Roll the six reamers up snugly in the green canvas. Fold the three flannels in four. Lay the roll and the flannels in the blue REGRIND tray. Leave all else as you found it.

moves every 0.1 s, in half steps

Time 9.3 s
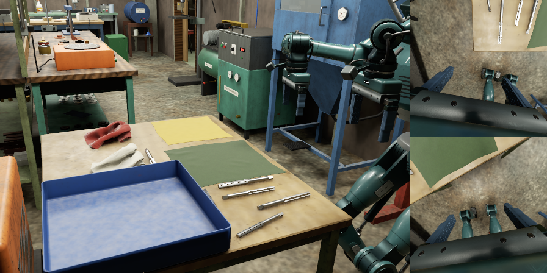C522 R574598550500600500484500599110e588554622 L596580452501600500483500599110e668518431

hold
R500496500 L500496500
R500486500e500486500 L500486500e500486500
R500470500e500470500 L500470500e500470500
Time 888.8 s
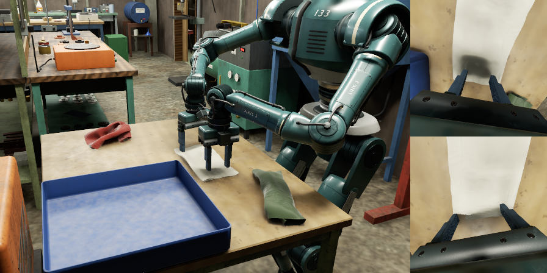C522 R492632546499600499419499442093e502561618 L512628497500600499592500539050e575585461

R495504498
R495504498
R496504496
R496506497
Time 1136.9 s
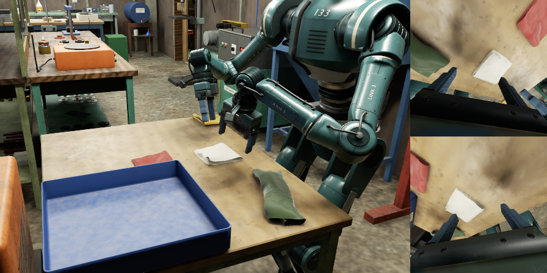C522 R505611557515594470521527594096e528586637 L525611507489594532432469567096e589587452

R523496502502456517500 L513496512484556517500
R525498501502456517500 L512498514487558513500
R527500500503456514500 L513498516487560511500
R529500499504458512500 L513498518487560509500
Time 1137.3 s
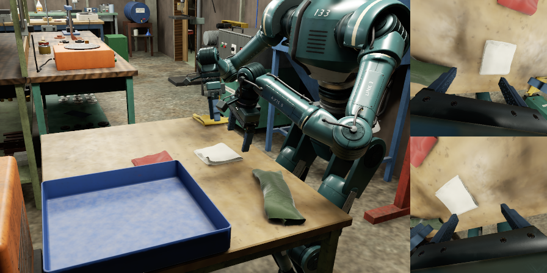C522 R510611558511596476486526596096e526584638 L527611510491596526471473592096e585584451

R528500497504460512500 L511500517487558509500
R527500495504460512500e477480498 L511500517487558511500
R528500497504458512500e475478499 L511500517487560511500
R526498498504460512500e483488493 L511498517487560509500
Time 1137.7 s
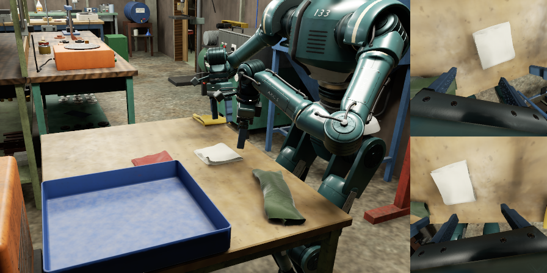C522 R516611557509598482455520587096e522581637 L530611514494598520515481597096e580581451

R528500497505460511500e489498487 L512498519488560508500
R529500495505458511500e480488488 L513500518488560508500
R529500495504458509500e474480488 L511500517488558508500
R527500495504458509500e477484485 L508500516489558505500
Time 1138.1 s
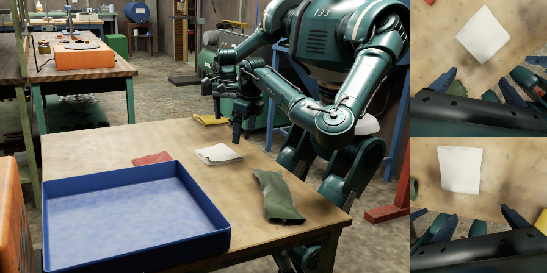C522 R522611556506599488430513570096e518578634 L532611517495599513556492582096e575577452

R529500495505456506500e472482480 L505500515490560503500
R528500493505454506500e472482476 L505500515492562502500
R527498491505454506500e474486471 L505500515491562500500
R527498491507456505500e472482467 L505500515491560500500
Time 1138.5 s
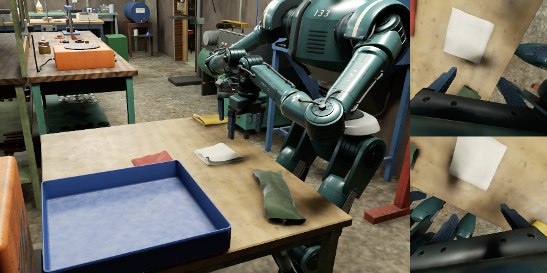C522 R528611555504600493412507547096e513575629 L533611520498600509584497554096e569574453

R527500491507456505500e471478465 L504498516491560500500e468466507
R527500491506456504500e470474466 L505498515492558502500e464456505
R525500492504462504500e475480468 L504500513492552502500
R520500495504470504500e479482472 L504500512494542501500
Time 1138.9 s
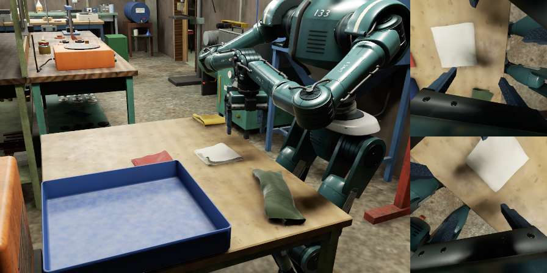C522 R533611553501600499401502516096e507570622 L534611523500600502599500514096e563567455

R513500498504480503500e485482483 L501500506496526500500
R506500499502490499500e488484490 L501500502498512501500
L500500500500504500500
R499500498500500500500
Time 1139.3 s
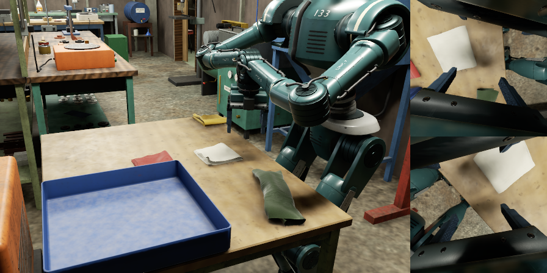C522 R536611553500600501400500504096e505567619 L535611525500600500600500496096e561566456

hold
R500500500
hold
B501505501
B503513503
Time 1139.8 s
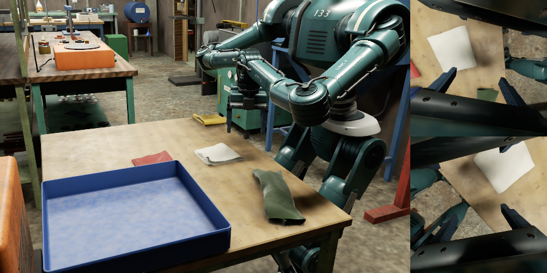C522 R536611552500600500400500504096e505567618 L535611524500600500600500497096e561566455

B505521505
L501500497 B506523506
B505520505
B503512503
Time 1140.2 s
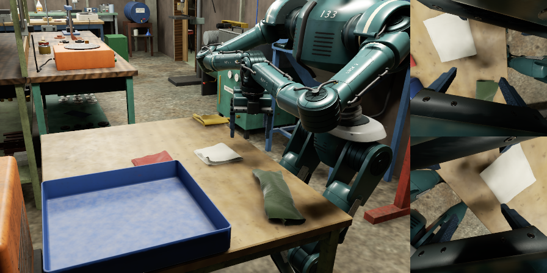C522 R538611542500600501400500502096e505567608 L537611514500600500600500498096e564566446

hold
hold
B500500500
B501503501
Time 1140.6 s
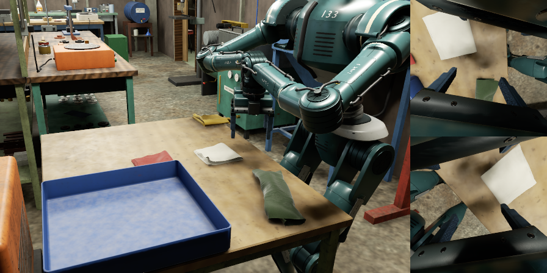C522 R538611541500600501400500502096e505567606 L537611513500600500600500498096e565566445

B501504501
B501505501
B501505501
B501506502
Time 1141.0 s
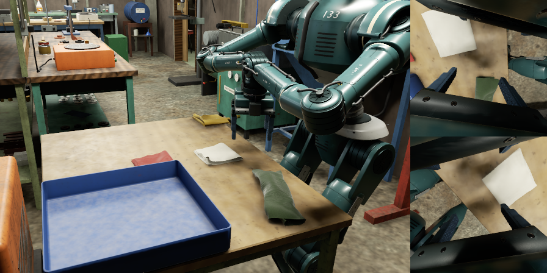C522 R538611538500600501400500502096e506567604 L537611511500600500600500499096e565566443

B502507502
B502508502
B502508502
B502509502
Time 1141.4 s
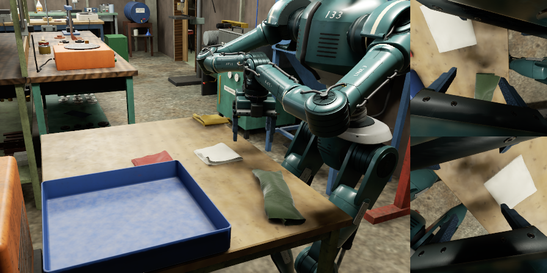C522 R539611535500600501400500501096e506567600 L538611507500600500600500499096e567566439

B502509502
B502510503
B503510503
B503510503
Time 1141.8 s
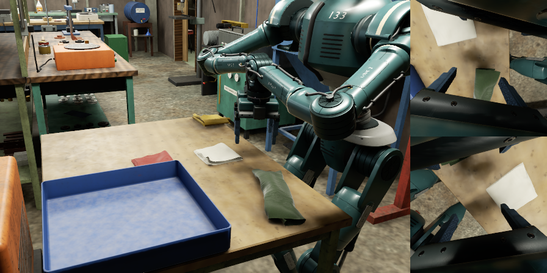C522 R540611531500600501400500500096e506567595 L539611503500600500600500500096e568566435

B503511502
B502511502
B502511503
B503510503
